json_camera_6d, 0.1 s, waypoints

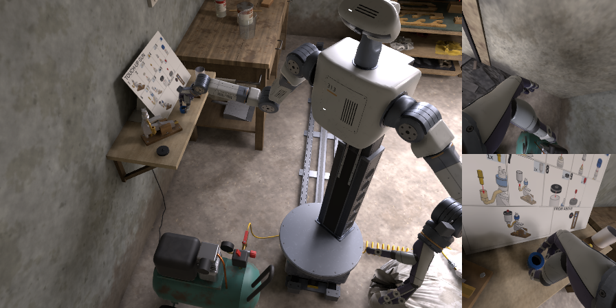R -239 -235 1833, -20 76 62, -53 -61 58, 22, tips 15 21 124, 15 73 125, 6 44 74, -10 41 66, -21 39 59. L 357 295 882, -86 26 43, -16 -95 25, 96, tips 15 12 123, 21 -106 124, 4 -106 125, -13 -107 122, -28 -104 102. Base. Camera 1215, -3 -67 -74
{"right": {"position": [-0.239, -0.235, 1.833], "rotation": [-0.824, 0.214, -0.525, -0.531, -0.615, 0.583], "gripper": 0.022, "thumb": [0.015, 0.021, 0.124], "index": [0.015, 0.073, 0.125], "middle": [0.006, 0.044, 0.074], "ring": [-0.010, 0.041, 0.066], "little": [-0.021, 0.039, 0.059]}, "left": {"position": [0.357, 0.295, 0.882], "rotation": [-0.479, -0.143, -0.866, -0.164, -0.955, 0.249], "gripper": 0.096, "thumb": [0.015, 0.012, 0.123], "index": [0.021, -0.106, 0.124], "middle": [0.004, -0.106, 0.125], "ring": [-0.013, -0.107, 0.122], "little": [-0.028, -0.104, 0.102]}, "base": [0.000, 0.000, 0.000]}

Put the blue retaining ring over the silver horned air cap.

{"right": {"position": [-0.239, -0.235, 1.832], "rotation": [-0.823, 0.206, -0.529, -0.529, -0.617, 0.583], "gripper": 0.006, "thumb": [0.015, 0.031, 0.122], "index": [0.016, 0.063, 0.123], "middle": [0.006, 0.044, 0.071], "ring": [-0.010, 0.041, 0.063], "little": [-0.021, 0.039, 0.057]}, "left": {"position": [0.358, 0.295, 0.881], "rotation": [-0.480, -0.142, -0.866, -0.171, -0.953, 0.251], "gripper": 0.096, "thumb": [0.015, 0.012, 0.123], "index": [0.021, -0.106, 0.124], "middle": [0.004, -0.106, 0.125], "ring": [-0.013, -0.107, 0.122], "little": [-0.028, -0.104, 0.102]}, "base": [0.000, 0.000, 0.000]}
